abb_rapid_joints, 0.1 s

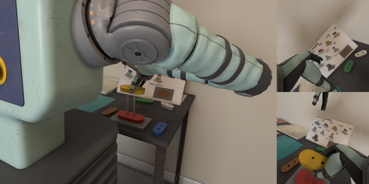R joints 55 54 -64 132 47 -76 124, 423 -50 160, 4 50 -87, 100 1 5, 43, tips 13 12 105, 18 68 105, 4 67 105. L joints 72 22 -30 95 85 -140 104, 558 52 313, 0 0 -100, -100 0 0, 81, tips 13 10 103, 18 -89 104, 3 -90 105. Torso joints 265. Base. Camera -226 -373 407, 85 40 -34, 44 -90 3
T_ROB_R: MoveAbsJ [55.2,54.1,-64.1,131.6,46.8,-76.4,124.4], vmax, fine, tool0;
T_ROB_R: g_MoveTo 43.1;
T_ROB_R: Set_thumb [13.1,11.9,104.6];
T_ROB_R: Set_index [18.0,68.4,105.5];
T_ROB_R: Set_middle [4.2,66.8,105.4];
T_ROB_L: MoveAbsJ [72.3,22.5,-29.9,94.8,84.6,-139.8,103.8], vmax, fine, tool0;
T_ROB_L: g_MoveTo 80.6;
T_ROB_L: Set_thumb [12.7,10.3,103.3];
T_ROB_L: Set_index [17.8,-89.0,104.3];
T_ROB_L: Set_middle [3.5,-89.5,105.3];
Set_torso [265.4];
Set_base [0.0,0.0,0.0];

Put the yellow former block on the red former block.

T_ROB_R: MoveAbsJ [54.3,53.4,-64.9,132.1,45.2,-77.4,125.7], vmax, fine, tool0;
T_ROB_R: g_MoveTo 28.3;
T_ROB_R: Set_thumb [14.0,27.9,102.4];
T_ROB_R: Set_index [17.8,57.9,104.5];
T_ROB_R: Set_middle [4.1,59.6,104.2];
